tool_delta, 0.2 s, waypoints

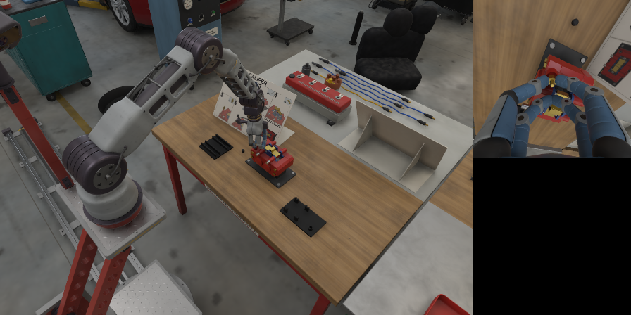R 95 1008 998, 16 98 -6, 37 -1 93, 7, tips 18 -11 146, 18 12 146, -18 5 146, -18 -5 146. Base. Camera 1149, 0 74 67, 100 1 0

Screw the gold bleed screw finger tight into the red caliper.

R507486498519500605493t500517491i500474486m500474484r500527484 B500500500
